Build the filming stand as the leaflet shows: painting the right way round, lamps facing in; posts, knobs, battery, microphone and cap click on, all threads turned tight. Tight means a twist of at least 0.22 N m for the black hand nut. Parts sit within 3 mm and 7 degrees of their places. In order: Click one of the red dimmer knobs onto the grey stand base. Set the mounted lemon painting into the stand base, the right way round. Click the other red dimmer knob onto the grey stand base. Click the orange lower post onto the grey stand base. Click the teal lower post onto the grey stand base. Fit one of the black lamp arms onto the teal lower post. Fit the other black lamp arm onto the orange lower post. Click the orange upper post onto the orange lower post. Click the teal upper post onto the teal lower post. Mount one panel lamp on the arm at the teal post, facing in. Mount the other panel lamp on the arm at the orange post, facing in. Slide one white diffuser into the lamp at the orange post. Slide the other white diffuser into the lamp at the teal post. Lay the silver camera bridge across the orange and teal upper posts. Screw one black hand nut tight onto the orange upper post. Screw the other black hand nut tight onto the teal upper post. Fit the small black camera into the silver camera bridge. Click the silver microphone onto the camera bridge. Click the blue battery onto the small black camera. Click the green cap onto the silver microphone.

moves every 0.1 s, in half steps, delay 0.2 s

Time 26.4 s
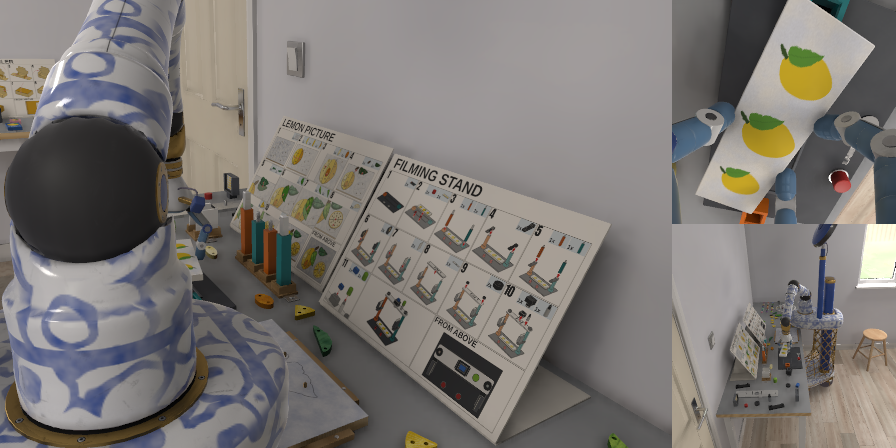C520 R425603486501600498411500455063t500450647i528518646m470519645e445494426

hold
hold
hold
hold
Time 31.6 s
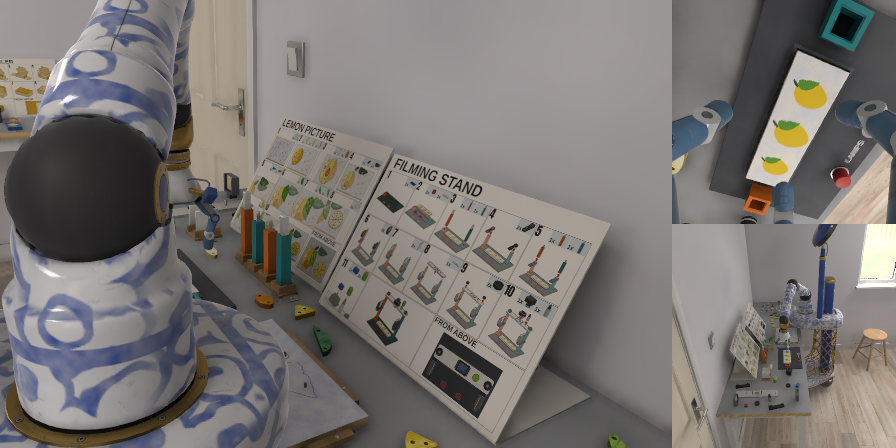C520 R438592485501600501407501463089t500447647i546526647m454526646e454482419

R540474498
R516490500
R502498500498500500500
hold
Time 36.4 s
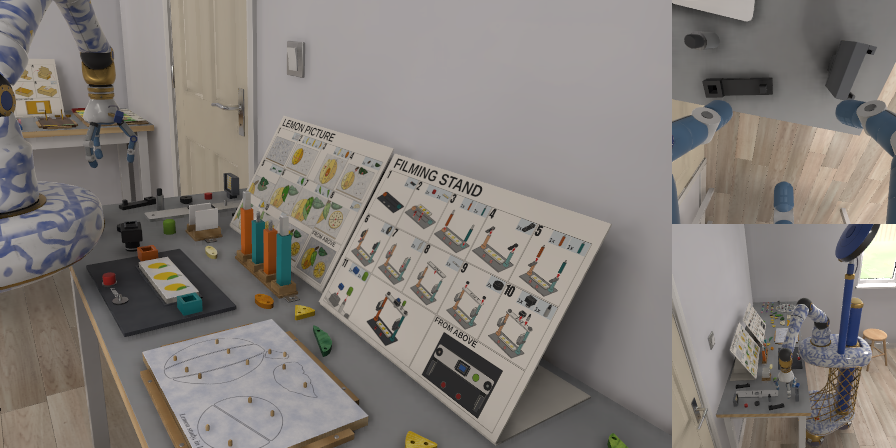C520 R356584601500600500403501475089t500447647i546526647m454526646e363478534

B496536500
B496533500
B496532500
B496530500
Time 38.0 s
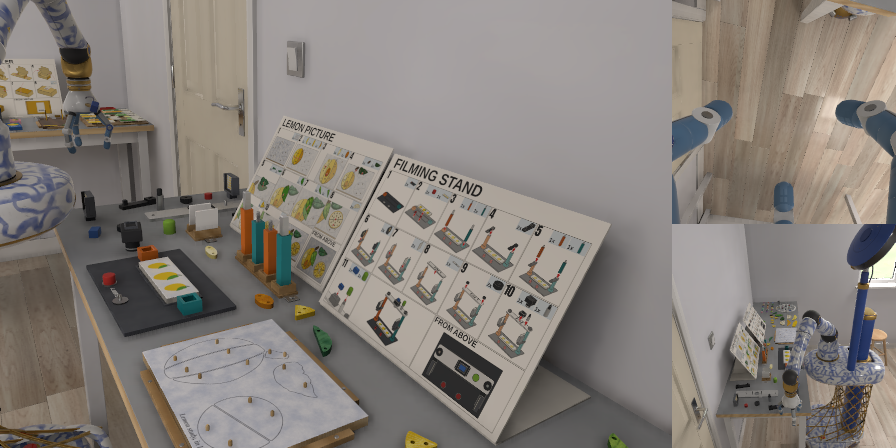C520 R329584634501600500403501475089t500447647i546526647m454526646e338478566

hold
hold
hold
hold
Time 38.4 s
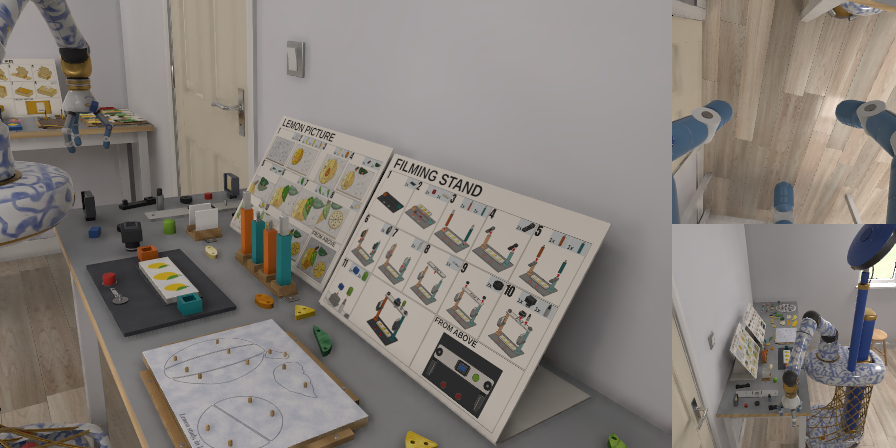C520 R329584634501600500403501475089t500447647i546526647m454526646e338478566

R524502497500502500500t500502500i497499500m503499500
R550506497500508500500t500508500i493496500m508496500
R582508493500518500500t500511500i489494500m511494500
R604510491500528500500t500512500i490494500m511494500
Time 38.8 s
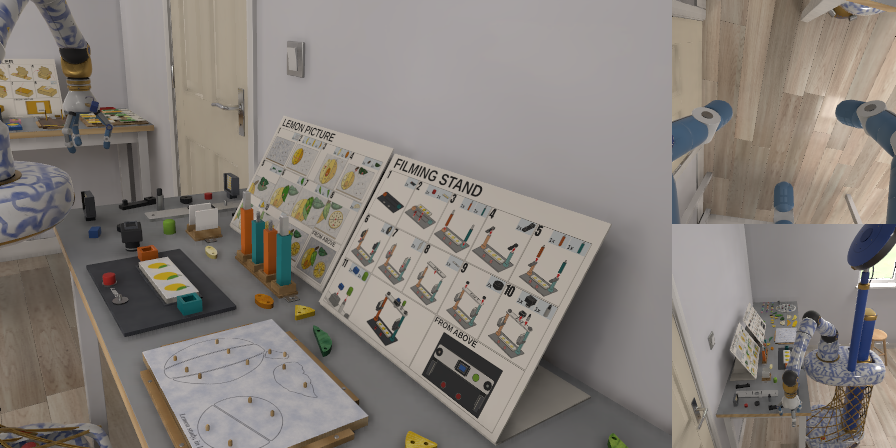C520 R332584634501600500403501476087t500448647i545526647m455526646e340478566

R620512491500538500500t500512500i490494500m510494500
R626514490500544500500t500513500i490494500m510494500
R626514490500550500500t500512500i489494500m510494500
R628514490500550500500t500503499i496498499m503498499
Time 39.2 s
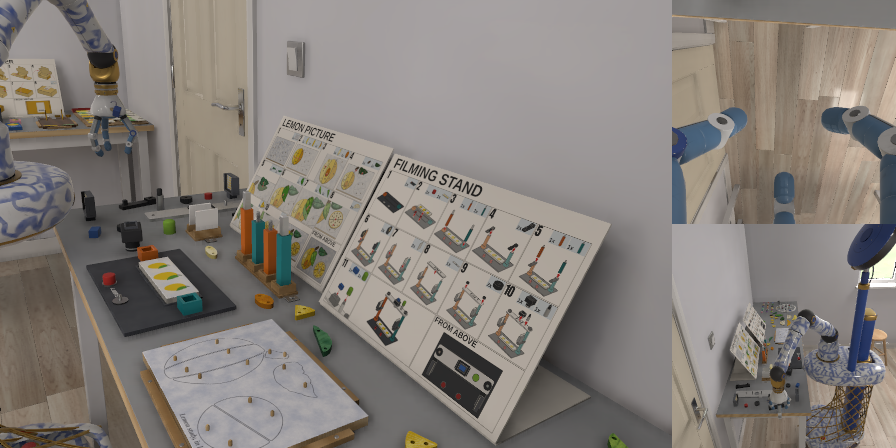C520 R354587633500600500400500499059t500463647i533519647m467519646e350480566

R628516490500552500500t500507498i492495498m508495498
R627516488500550498500t500502500i497498500m503498500e545530505
R623514489502548498500t500503500i497498500m503498500e545534507
R622516491502544500500t500506498i493496498m506496498e549542507
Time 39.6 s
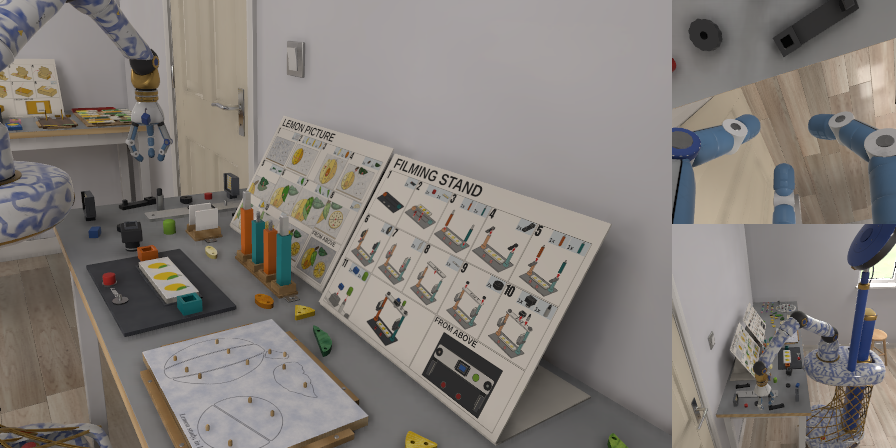C520 R381590631500600500407500536040t500472646i524514646m476514645e361486567

R618526491500538500500t500501500i499500500m500500501e553552506
R604534491500530498500t500498501i502501501
R568540495502518498500i504502502
R532540497t500498501
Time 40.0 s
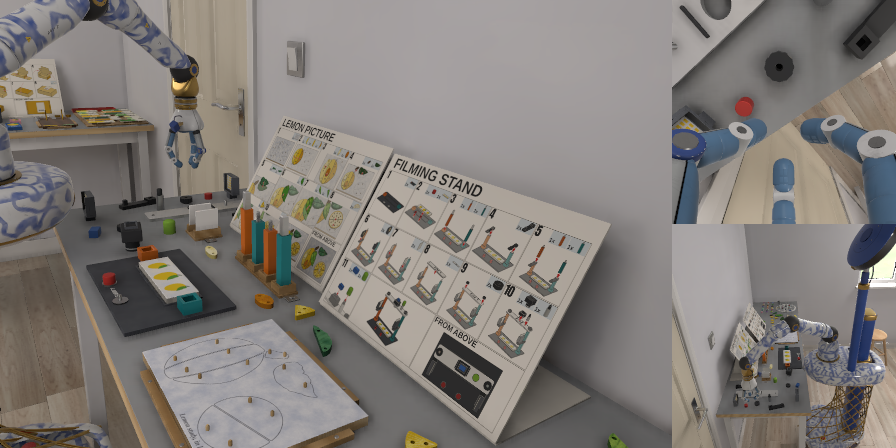C520 R407595630499600499422500563031t500476645i520512645m479512645e372496568

R510526499
hold
R498500500500500500500
hold
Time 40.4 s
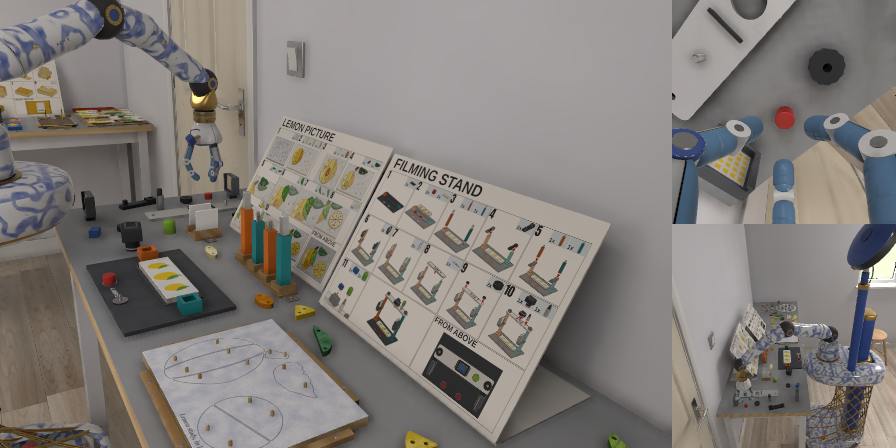C520 R414601629500600500426500567037t500473647i523513647m477513647e375501569

R500500500
hold
hold
R498500500
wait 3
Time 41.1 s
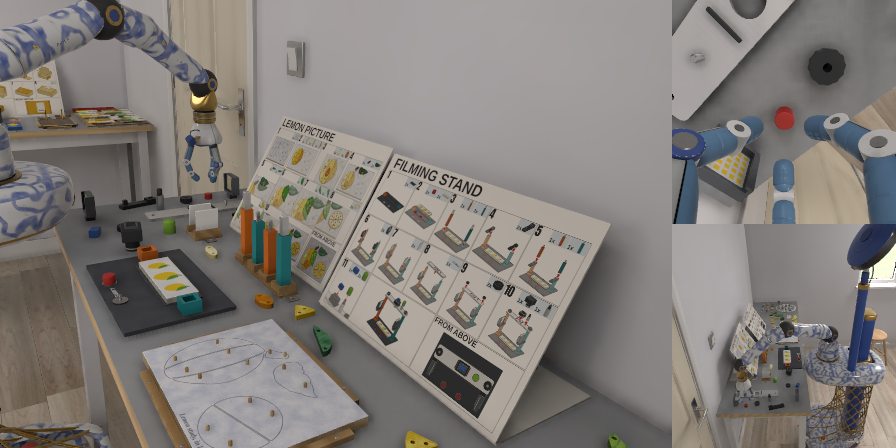C520 R414601629500600500426500567037t500473647i523513647m477513647e375501569

R500524504
R501548506
R501560508
R500554504
R500534500
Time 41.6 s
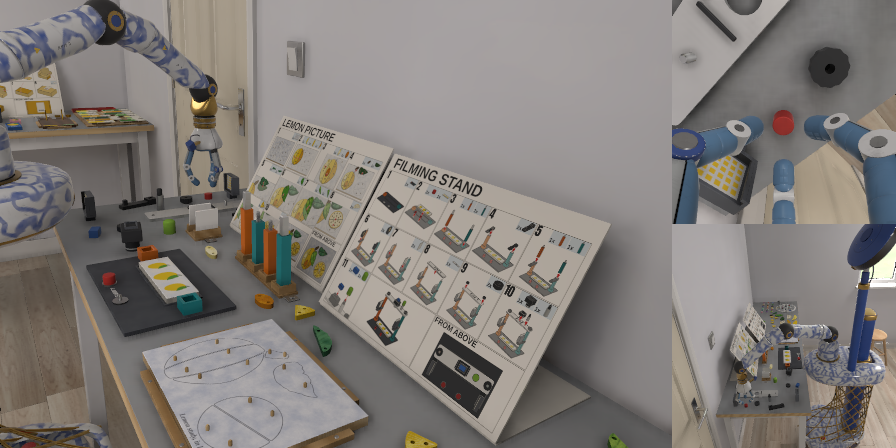C520 R414608630500600500426500567037t500473647i523513647m477513647e376507571

hold
R500500500
hold
Rt500503500i497499500m503499500
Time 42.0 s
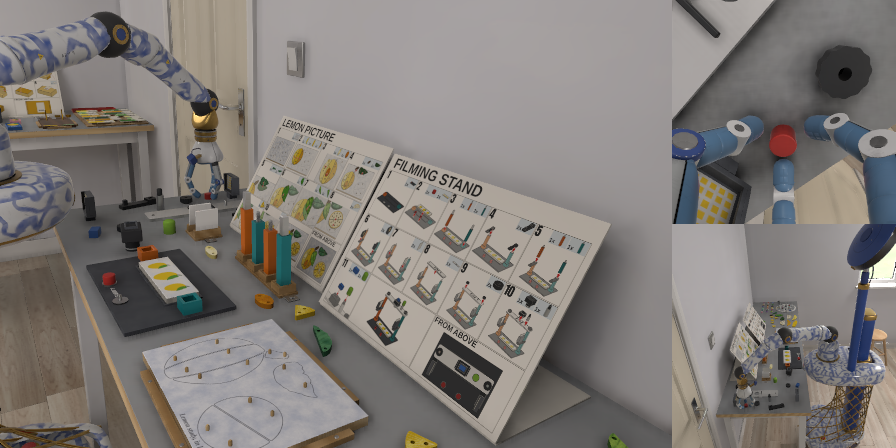C520 R414614630500600500426500567037t500473647i523513647m477513647e377510572

Rt500509500i492496500m508496500
Rt500503499i498499499m502499499
Rt500506498i492495497m508495497
Rt500504500i497498500m503498500
Rt500504501
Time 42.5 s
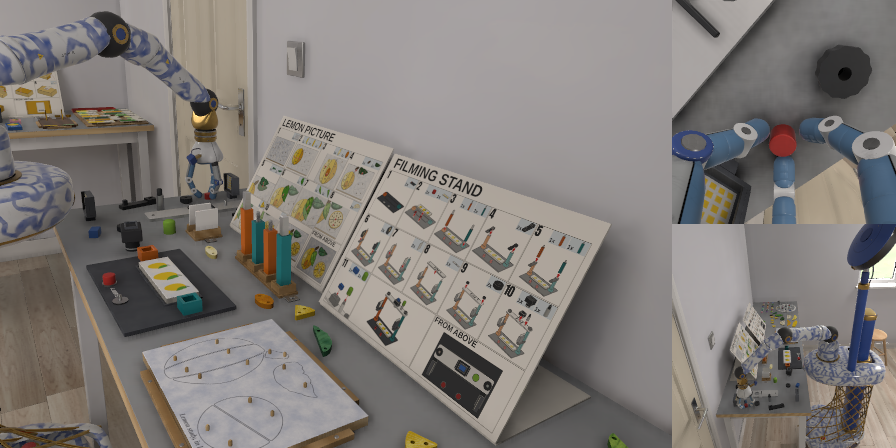C520 R414614631500600500426500567027t500479646i519511646m482511646e377510572

Rt500503501i498499501m502499501
Rt500502499i497498499m503498499
Rt500507496i491495495m509495495
Rt500512494i485491491m515491491
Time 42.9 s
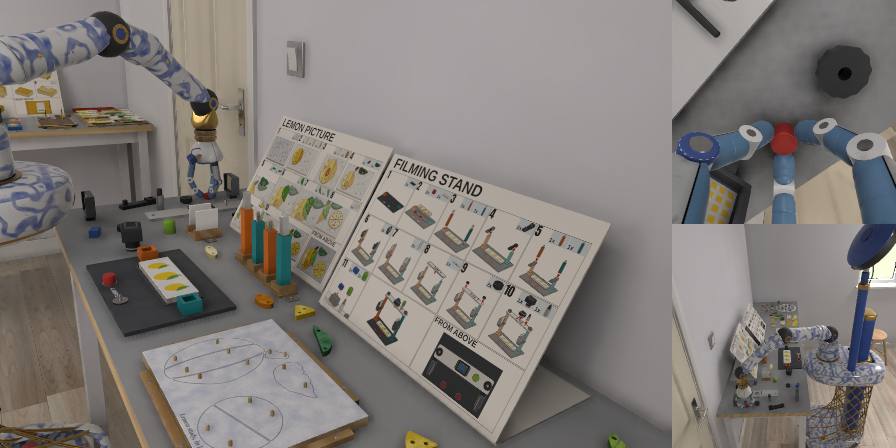C520 R414614631500600500426500567019t500482647i515509647m485509647e377510572

R500496498t500512493i484491490m516491490
R499476488500502498500i485491491m515491491
R499454472i486492492
R497438440500506500500m514491492
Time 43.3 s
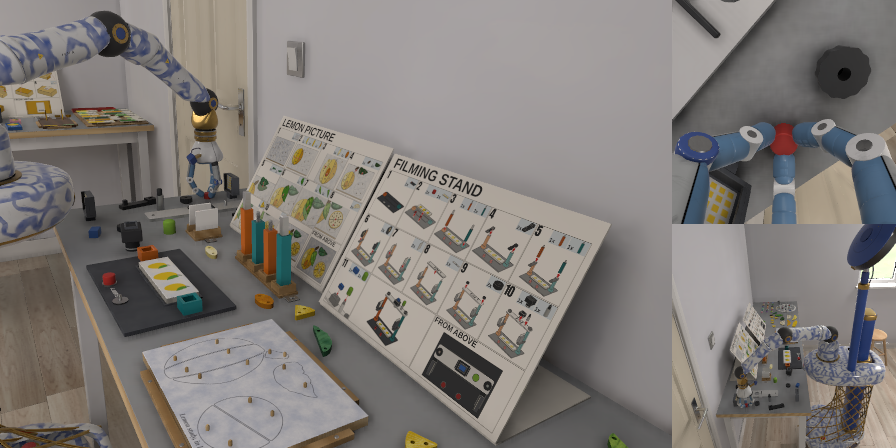C520 R414612630500600500426500567016t500484645i514508645m486508645e376508571

R496432408500510500500
R495438382500512500500
R494450370498514502500e485404435
R495464366498516502500
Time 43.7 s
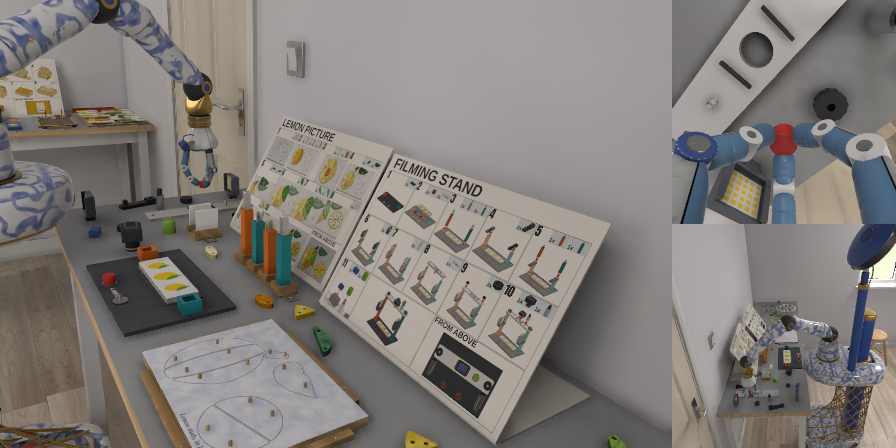C520 R413599612501600501430500571016t500484645i514508645m486508645e374487561

R497472362496518500500
R496476358496518500500
R495482362498518502500
R495488360498518502500
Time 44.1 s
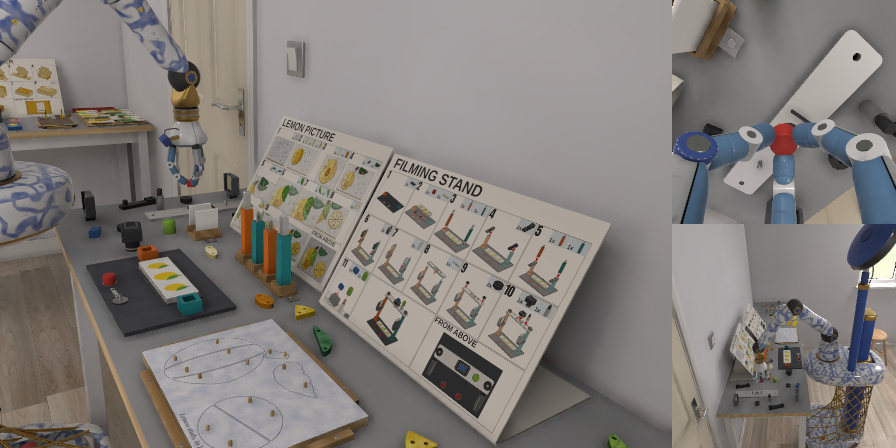C520 R412593583501600501439500579016t500484645i514508645m486508645e372471546

R496492358498518502500
R496498358498518500500
R496504358498520500500
R496508358498520500500
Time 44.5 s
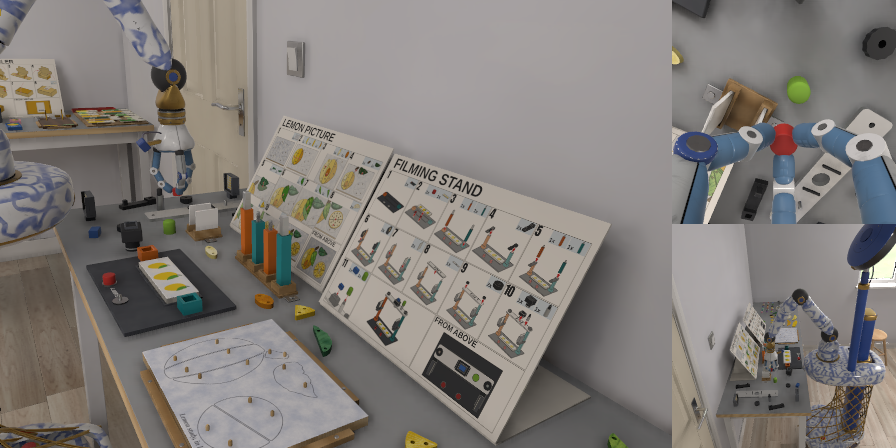C520 R412591554501600501450500586016t500484645i514508645m486508645e372462531

R497510360498518502500
R495514358498518502500i487491492e518494446
R495516360496520500500e520500445
R495518362496520500500e523504437
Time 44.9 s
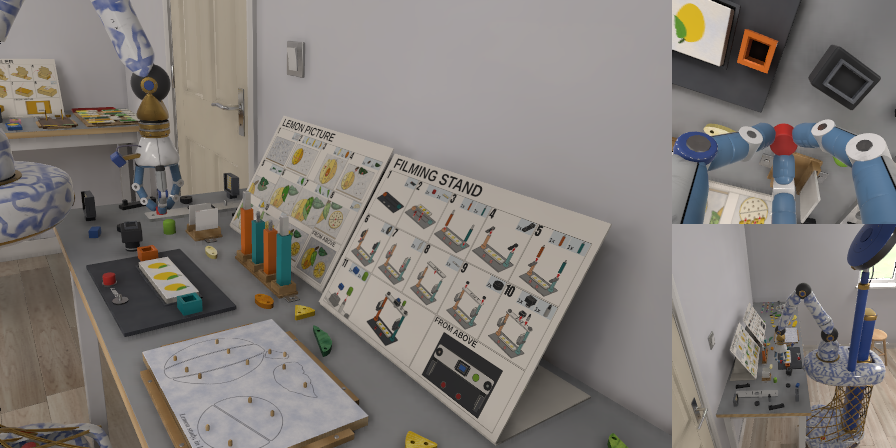C520 R411594524501600501462499592016t500484645i514508645m486508645e375459517

R495518360498520500500e524508427
R493518358498520500500e524510423
R493518360498520500500e524514421
R494522368498518500500e522518421
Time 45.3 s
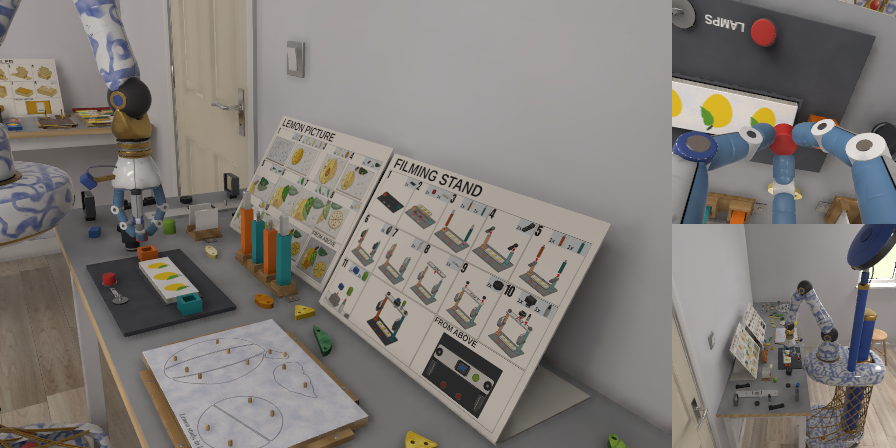C520 R411598495501600501476500597016t500484645i514508645m486508645e380461501

R494524376498518500500e520524423
R494526406498514500500e518524440
R496524442498510500500
R499516474
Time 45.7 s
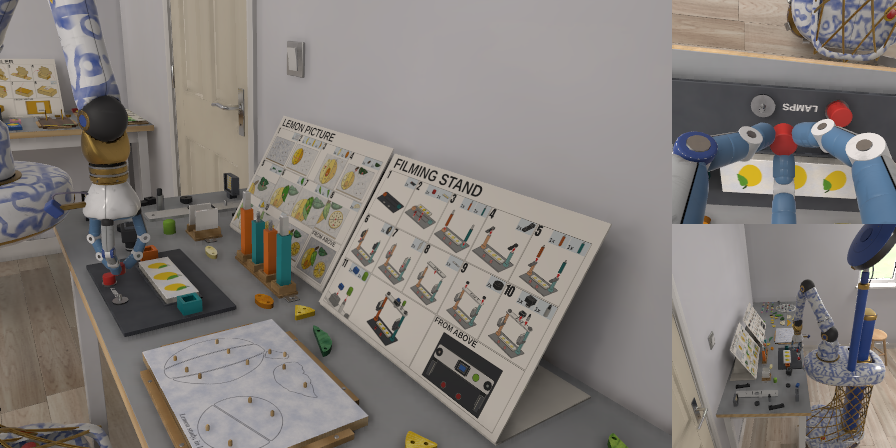C520 R410603470500600501488499599016t500484645i514508645m486508645e384465485

R499506492
hold
hold
hold
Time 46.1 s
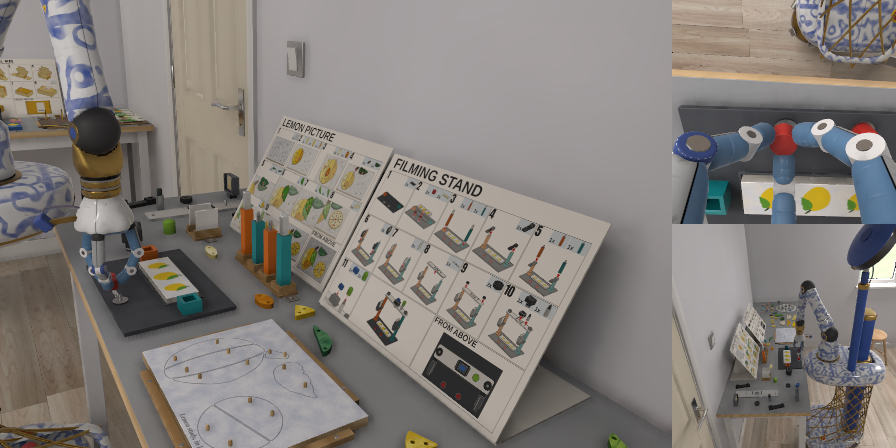C520 R410605467500600500490500600016t500484645i514508645m486508645e386467482

R502502504
R505506506
R507508505502500500500
R507508505
R507506505
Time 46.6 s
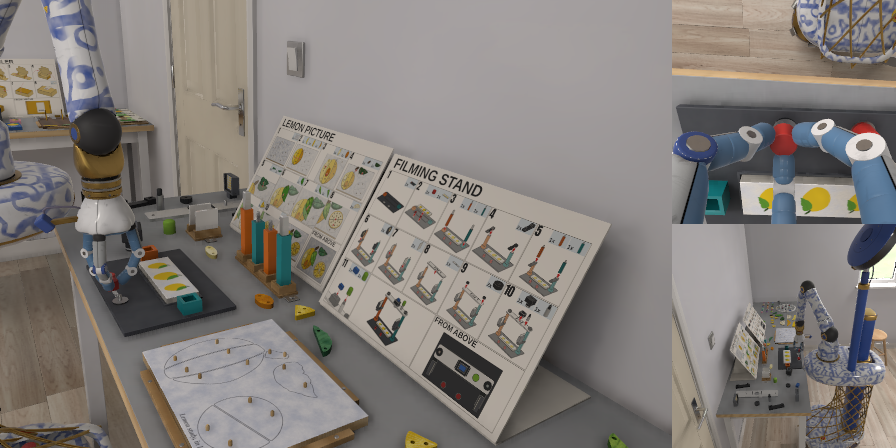C520 R410606467500600500490500600016t500484645i514508645m486508645e387468482

R507506505
R504508504502500500500
R504508504
R502506502
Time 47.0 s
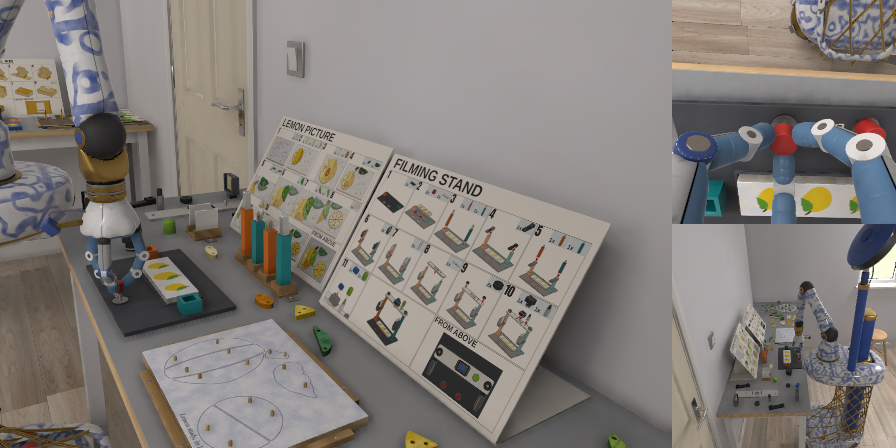C520 R412607468500600501490499600016t500484645i514508645m486508645e388469482

R500506502
R500504500
R500504500
R500504500
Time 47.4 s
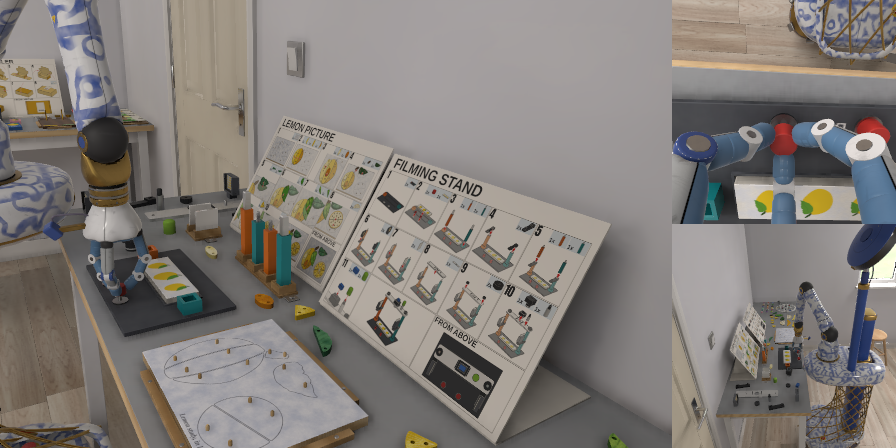C520 R412609469500600502490499600016t500484645i514508645m486508645e389470481

R500506500
R500508500
R500510500
R500512500
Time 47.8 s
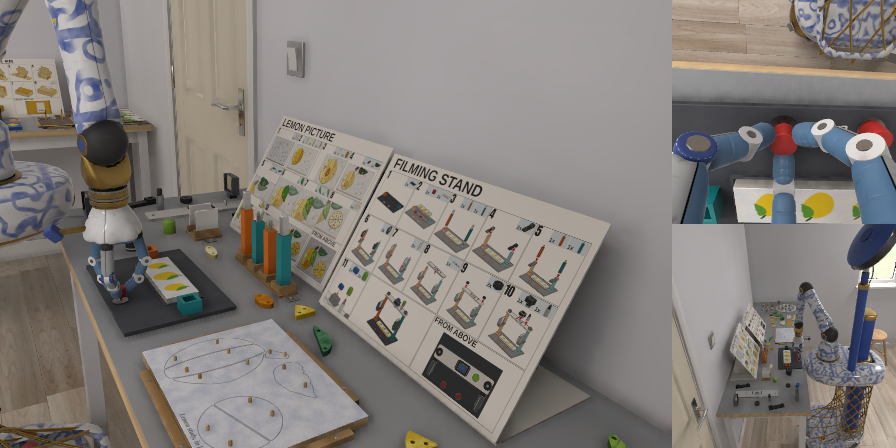C520 R412610469501600501490499600016t500484645i514508645m486508645e390471480

R500512500
R500500500t500512494i488491493m513491492
R500498500
hold
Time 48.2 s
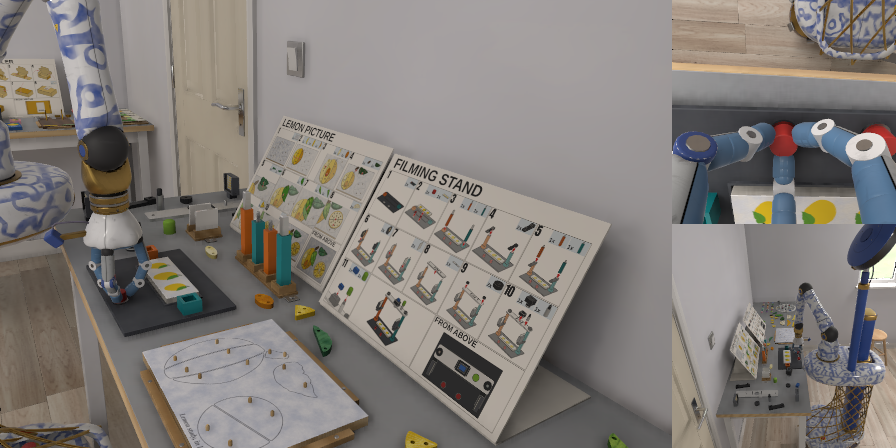C520 R412611469501600502490499600016t500484645i514508645m486508645e391472480

hold
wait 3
R500504500
R500510500
R500512500
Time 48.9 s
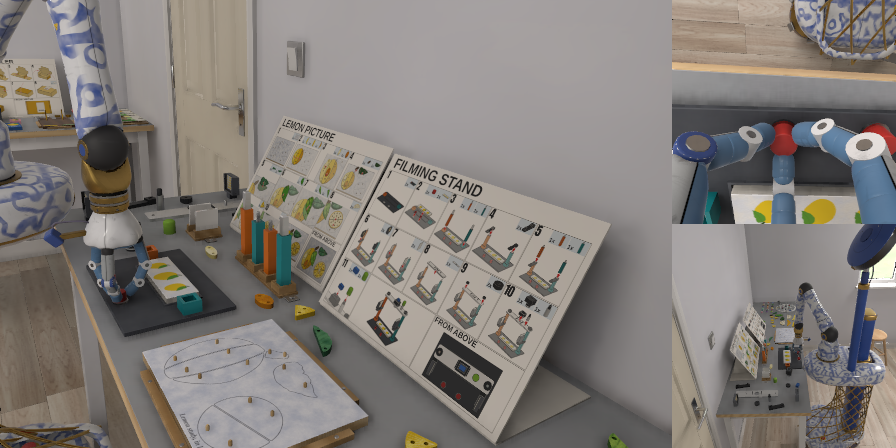C520 R412611469501600502490499600016t500484645i514508645m486508645e391472480

R500512500
R500514502
R500514502
R498514500
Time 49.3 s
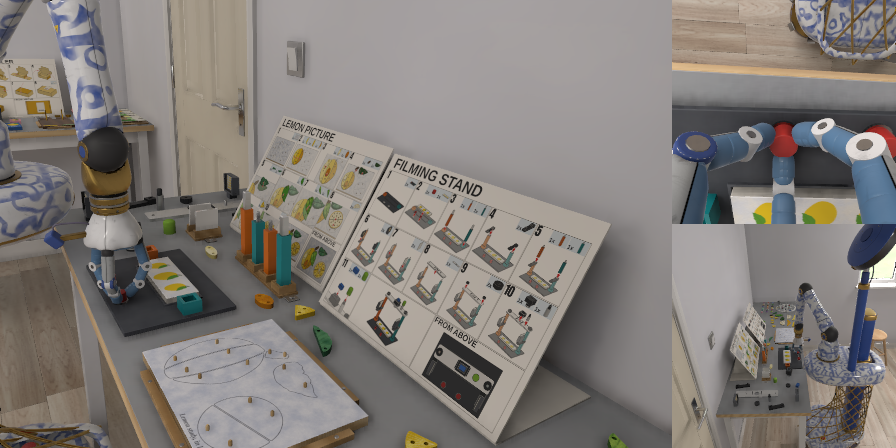C520 R412612469501600501490499600016t500484645i514508645m486507644e391473479

R498514500
hold
R500510500
hold
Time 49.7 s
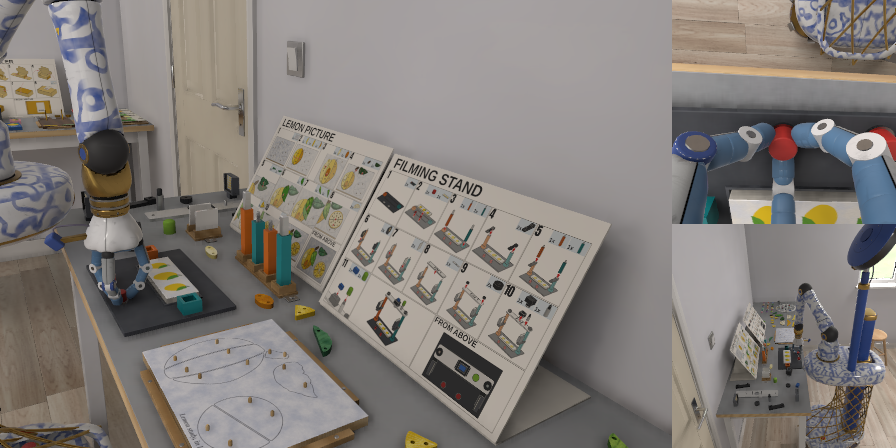C520 R412613469501600501490499600015t500484645i514507644m487507644e392473479

hold
R500500500t500508497i493495497m508495497
Rt500502499i498499499m502499499
Rt500499500i500500499m500500499
Ri501500500m499501500
Rt500498500i501501500m499501500
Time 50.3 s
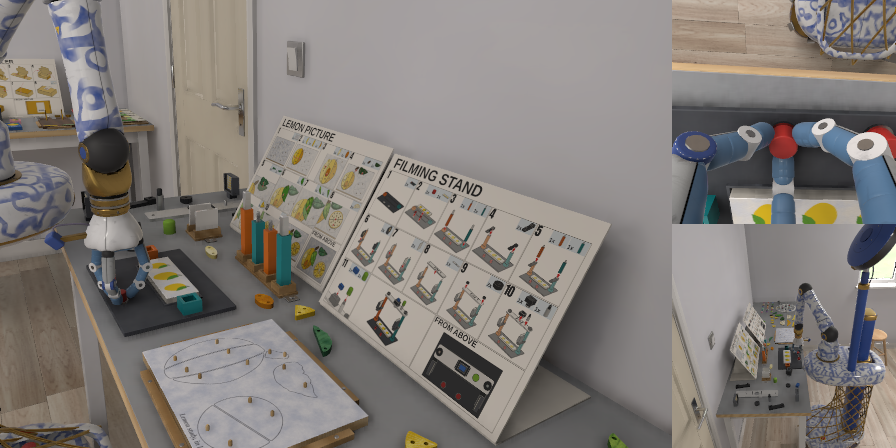C520 R412612469501600501490499600018t500482645i515508645m485508645e391473479

R500496500t500498499i502501500m498501500
R502476502t500492500i507504501m493504501
R507456509500504500500t500492501i508505501m492505501
R528438531500516500500
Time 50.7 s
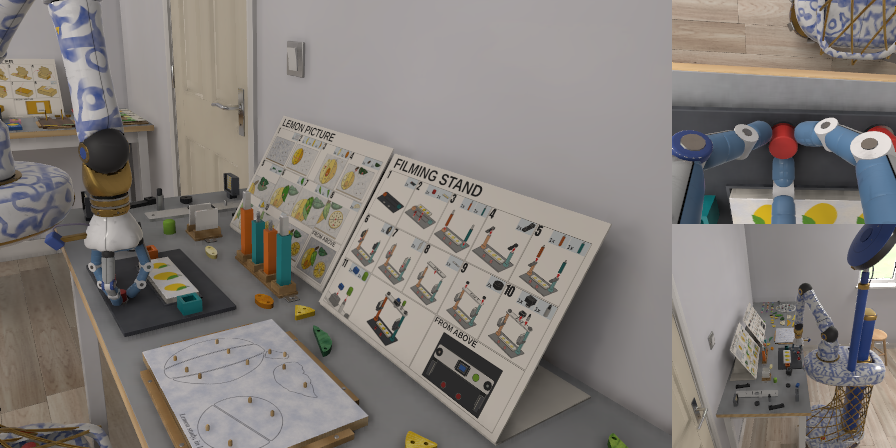C520 R412611469501600502490499600024t500479645i517510645m483509645e390471480

R548428555500528500500t500496501i504503501m496503501
R566428573500540500500
R571434581500548500500m498501501
R576436584500554500500
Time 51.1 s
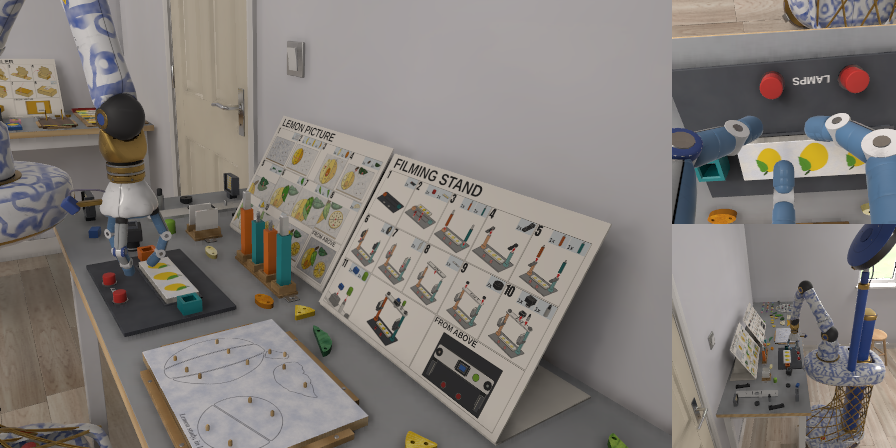C520 R421597479501600501509499600039t500472646i524514646m476514646e385464495

R576436586500558500500
R576436586500560502500i501500500
R576438586502560502500
R578440588502556500500
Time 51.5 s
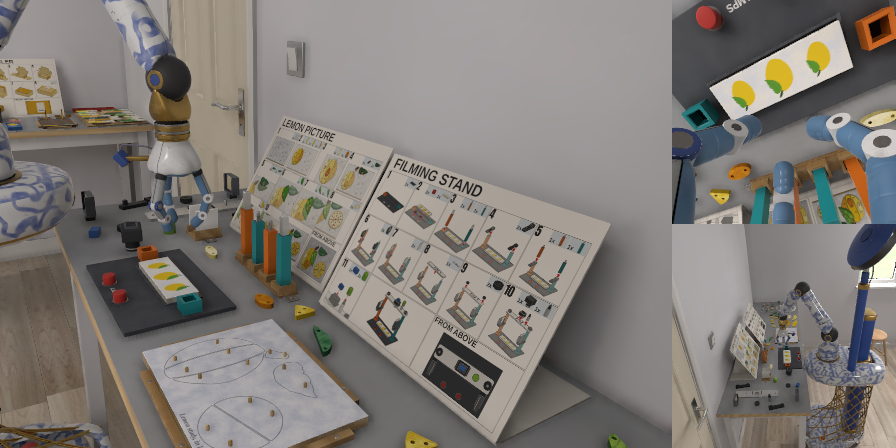C520 R436583497500600500549500587041t500471646i524514646m475514647e382462511

R576442586500552500500
R574448586500546500500
R569462579500538500500
R548492557502522498500
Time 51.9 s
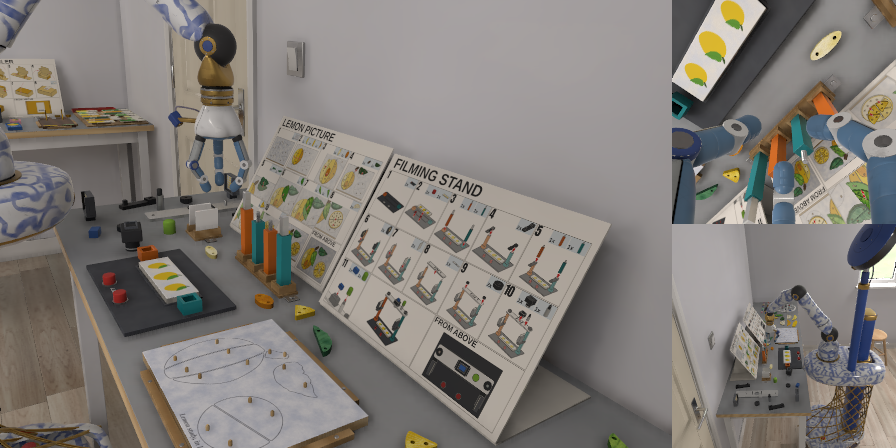C520 R451571515500600500578500563041t500471646i525514646m475514647e383466522

R528520531502510498500
R511522511
hold
hold
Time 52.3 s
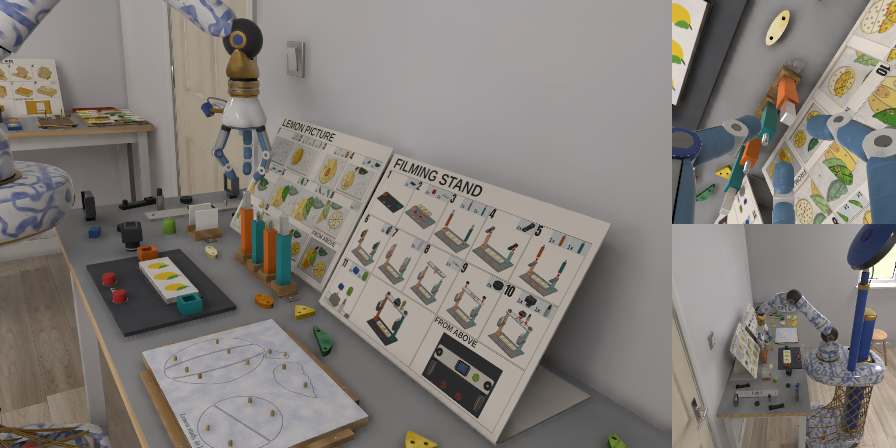C520 R458572523500600500584500554041t500471646i525514646m475514647e388470526

hold
R496522500e505508511
R492546501e512516515
R492562503498500500500e519522512
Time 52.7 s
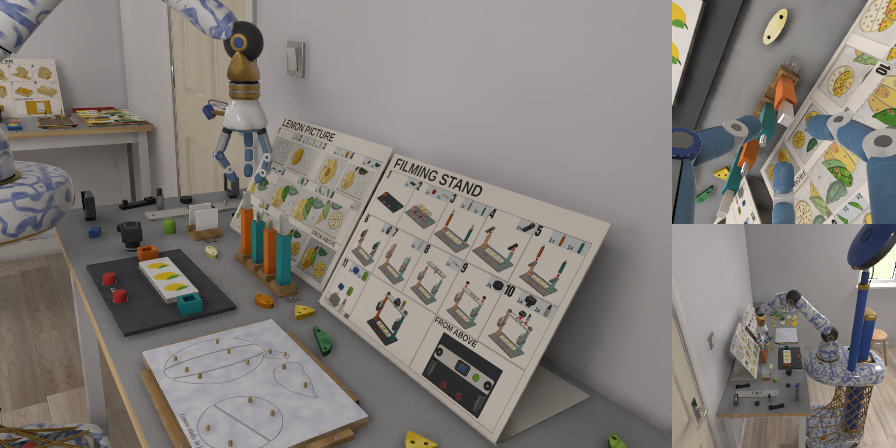C520 R458573523500600500584499554041t500471646i525514646m475514647e388471527

R496568500e525526507
R500562498e525528505
R500552498
R498530498
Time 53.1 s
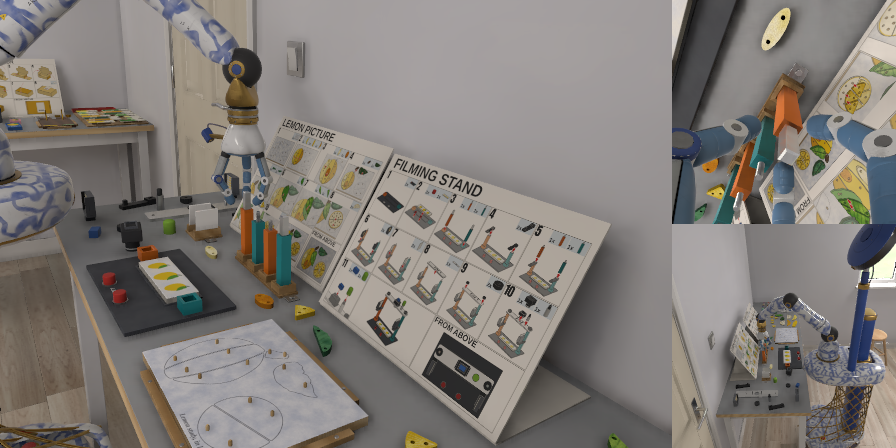C520 R457587524500600500584500554041t500471646i525514646m475514647e393476529

hold
hold
hold
Rt500504500i496498500m504498500
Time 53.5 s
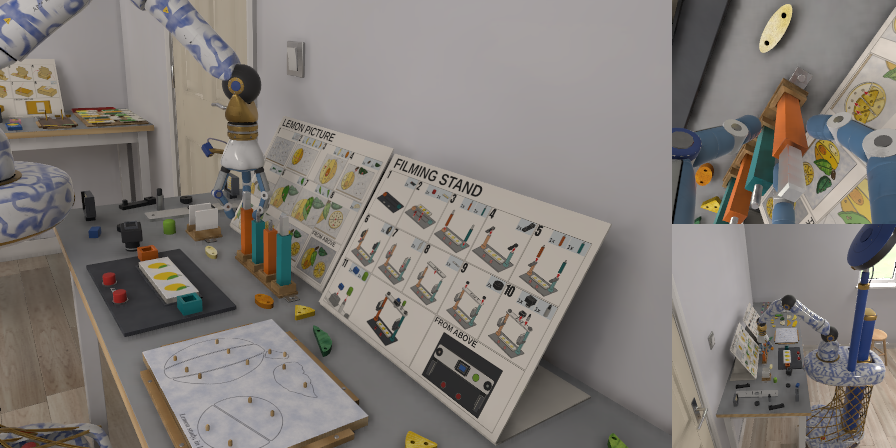C520 R457591524500600500584500554041t500471646i525514646m475514647e394478529

hold
Rt500504500m504498500
Rt500504500i496498500m504498500
Rt500504500i496498500m504498500
Rt500504500m504498500
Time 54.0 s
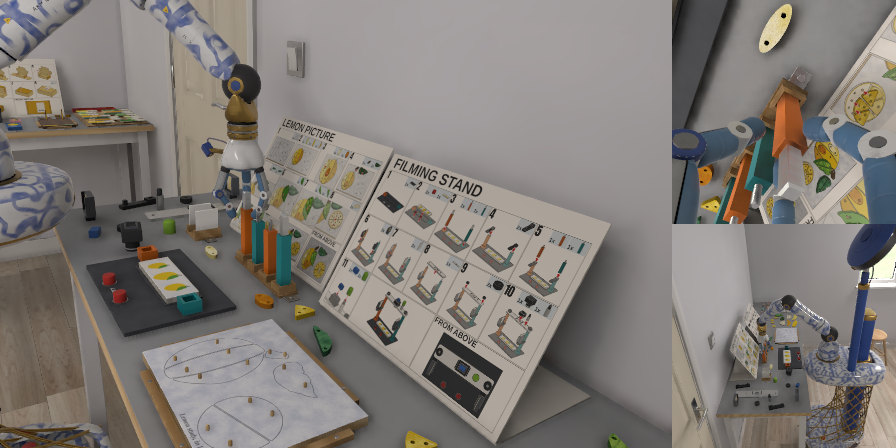C520 R457591524500600500584500554033t500475646i521512646m479512647e394478529

Rt500504500i496498500m504497500
Rt500504500i496498500m504497500
Rt500504500i496498500m504497500
Rt500504500i501500500m501500500
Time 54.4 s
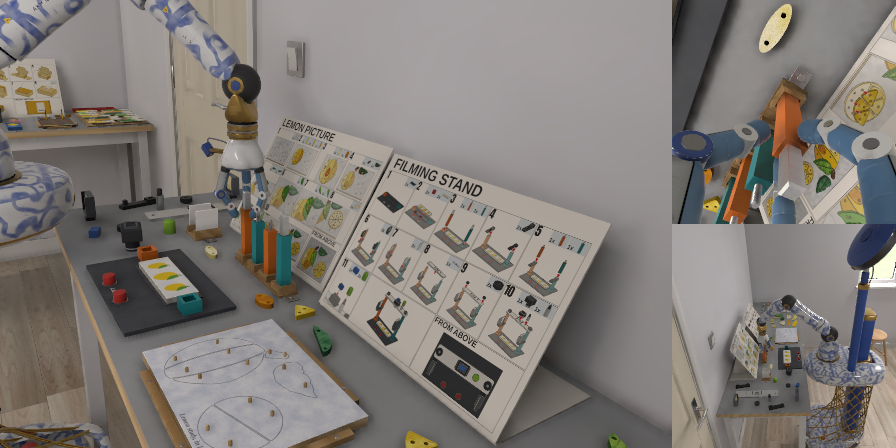C520 R457591524500600500584500554024t500480646i518510646m483510647e394478529

Rt500504501i501501500
Rt500504500m500501499
Rt500505500
Rt500505500
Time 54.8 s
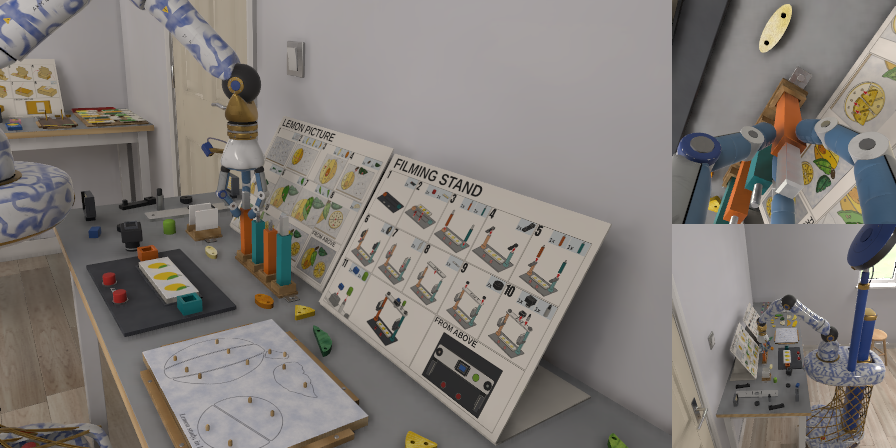C520 R457591524500600500584500554020t500485647i518510647m483509647e394478529

Rt500505500
Rt500501500i499499500
Rt500506496i490494495m510495495
Rt500512492i481489490m518490490
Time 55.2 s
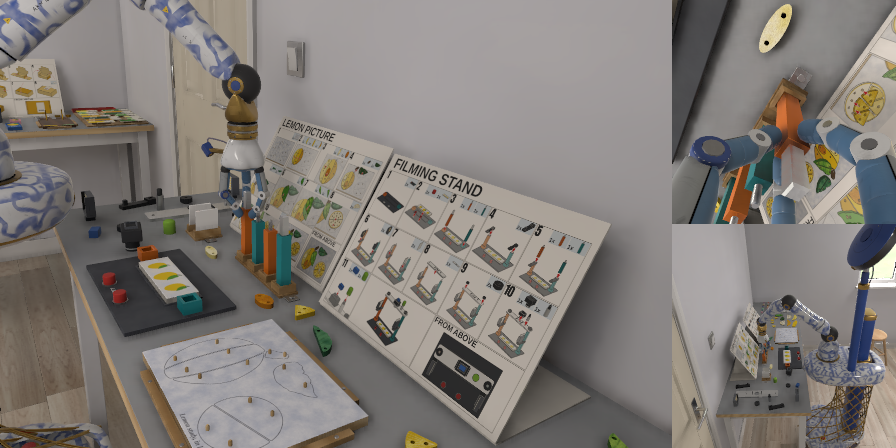C520 R457591524500600500584500554017t500491647i518511647m483509647e394478529

Rt500517489i476486485m524487485
Rm522488486
R500488500i478488486
R500468500t500514491
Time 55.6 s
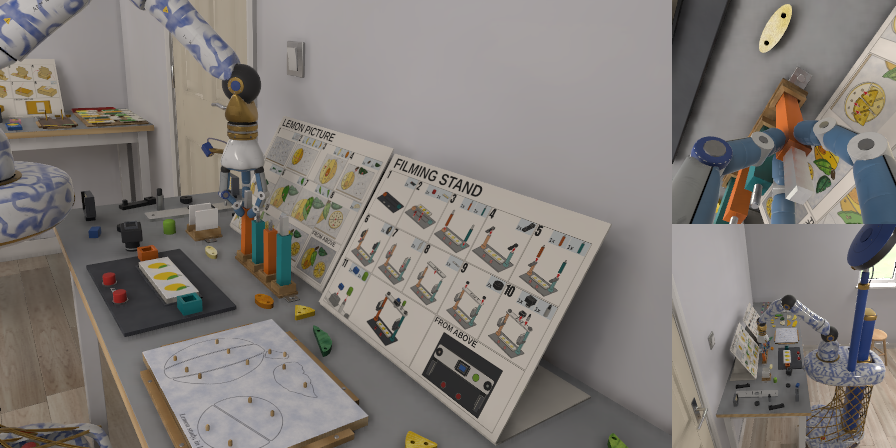C520 R457591524500600500584500554011t500493645i516508646m485507645e394478529

R477452496
R443448492
R410454488
R392464484
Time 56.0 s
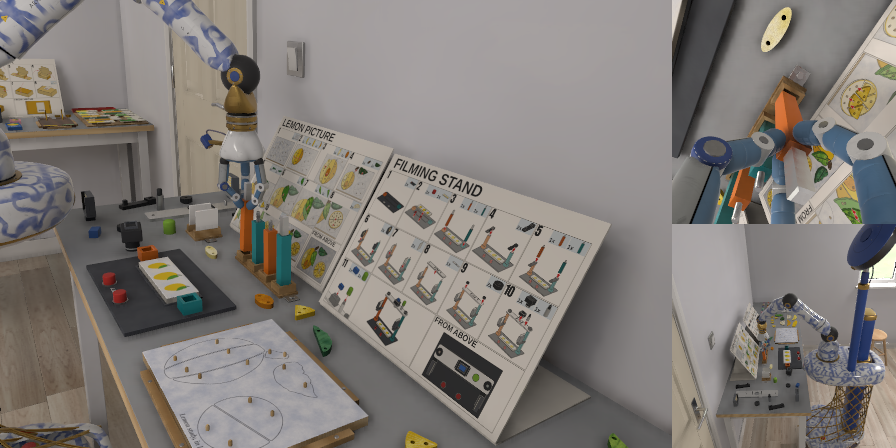C520 R454584523501600500584500554011t500493644i516508646m486507645e387471527

R383476483
R379482483500498502500
R382488485t500514492i477489486
R388496484
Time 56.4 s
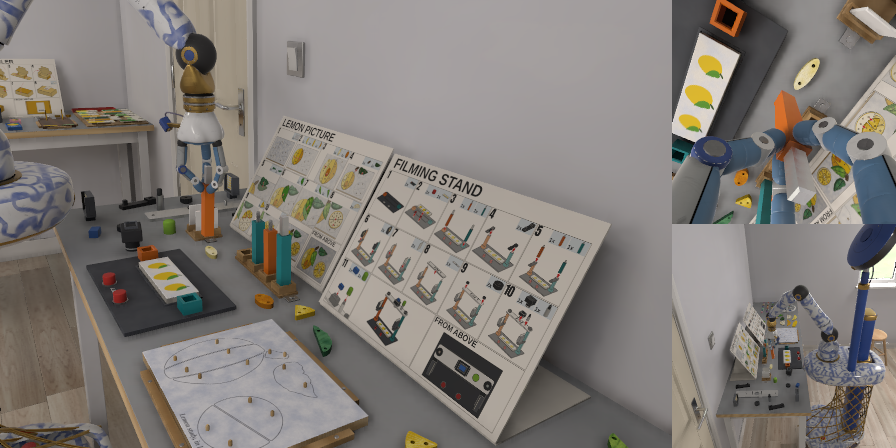C520 R431577519501600500584499554011t500493644i516508646m486507645e370458521

R410510488
R445524492
R473526495
hold
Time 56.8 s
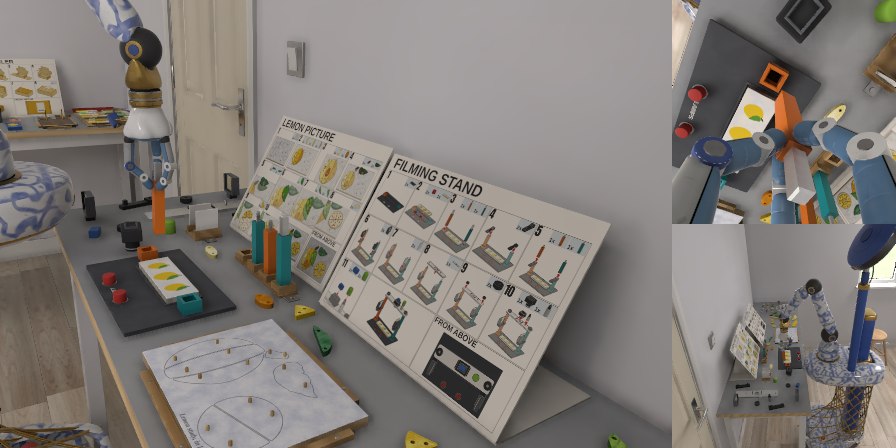C520 R410578516501600500583499555011t500493645i516508646m485507645e359452515

hold
hold
R500502500
R498506498502498498500
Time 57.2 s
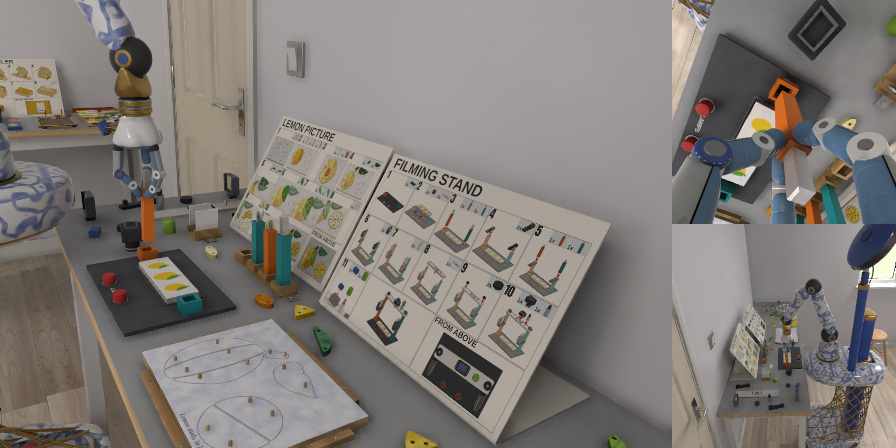C520 R408581516501600500583500555011t500493645i515508646m485507645e360453516

R495508494504498498500
R493508495504498498500
R495508494504500498500
R495508494504500496500
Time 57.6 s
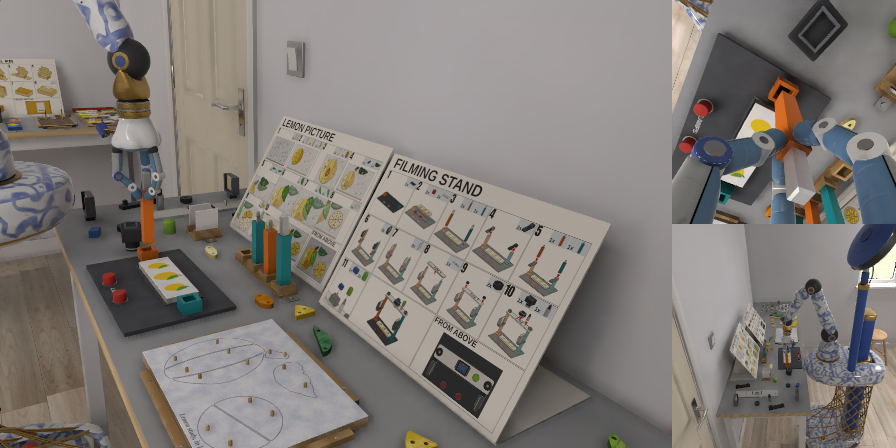C520 R407582515501600502583498556011t500493645i515508646m485507645e361453515

R495508494504498498500
R496508496504498498500
R498508498
R498506500
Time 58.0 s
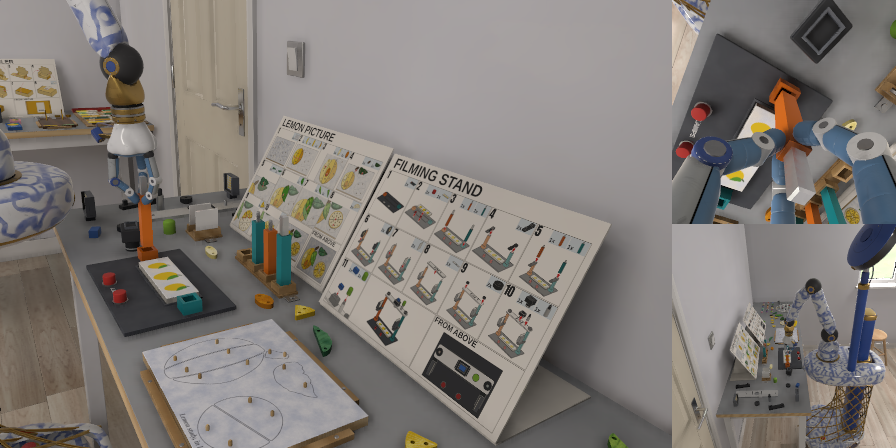C520 R406584514504600505582495557011t500493645i515508646m485507645e362453514

R498506500
R500508500
R500510498
R500510500
